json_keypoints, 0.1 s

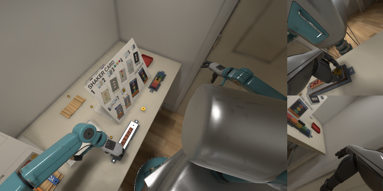R 398 -522 931, 29 -25 -92, 95 -7 32, 96, tips 15 -12 123, 21 106 124, 4 106 125. L 313 173 843, 0 0 -100, 73 68 0, 5, tips 6 -32 125, 24 -61 126, 7 -44 70. Base. Camera 167 146 1528, 43 -33 -84, -55 -83 4
{"right": {"points": [363.4, -491.7, 1041.5, 343.4, -517.9, 912.3, 453.2, -525.9, 949.1], "thumb": [15.1, -12.0, 123.1], "index": [21.2, 105.7, 124.2], "middle": [4.1, 106.4, 125.3]}, "left": {"points": [312.6, 172.9, 963.5, 321.9, 181.9, 843.5, 303.4, 164.7, 843.5], "thumb": [6.0, -31.9, 124.8], "index": [24.2, -60.6, 125.8], "middle": [6.6, -43.6, 70.4]}, "base": [0.0, 0.0, 0.000]}

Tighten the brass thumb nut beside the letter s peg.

{"right": {"points": [363.4, -491.7, 1041.6, 343.4, -517.9, 912.5, 453.1, -525.9, 949.2], "thumb": [15.0, -12.0, 123.1], "index": [21.2, 105.6, 124.3], "middle": [4.0, 106.3, 125.3]}, "left": {"points": [312.5, 172.5, 963.2, 319.9, 179.6, 843.2, 305.2, 166.0, 843.1], "thumb": [7.2, -44.4, 122.5], "index": [24.4, -49.6, 122.8], "middle": [6.6, -43.6, 69.6]}, "base": [0.0, -0.1, 0.000]}
